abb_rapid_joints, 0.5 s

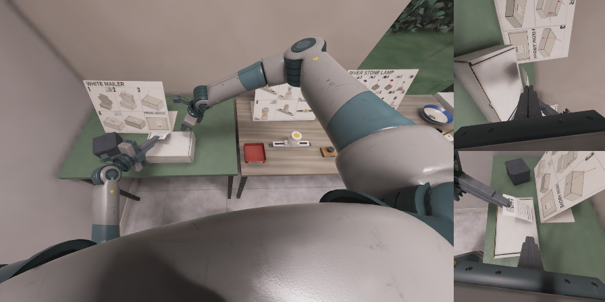R joints 84 12 -114 91 -110 34 22, 624 124 169, 20 49 -85, 93 -37 0, 0. L joints -8 19 6 117 -126 50 66, 580 254 172, 79 -47 -39, 42 -4 91, 0. Torso joints 858. Base. Camera 120 -10 785, 48 -9 -88, -18 -98 0
T_ROB_R: MoveAbsJ [83.9,12.0,-113.7,90.6,-109.7,34.4,21.9], vmax, fine, tool0;
T_ROB_R: g_MoveTo 0.0;
T_ROB_L: MoveAbsJ [-8.1,19.0,6.4,117.5,-125.9,50.2,66.1], vmax, fine, tool0;
T_ROB_L: g_MoveTo 0.2;
Set_torso [857.7];
Set_base [0.0,0.0,0.0];

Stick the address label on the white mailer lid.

T_ROB_L: MoveAbsJ [-6.8,17.0,3.8,119.7,-131.8,55.0,69.9], vmax, fine, tool0;
T_ROB_L: g_MoveTo 0.0;
Set_base [-0.1,0.0,0.0];
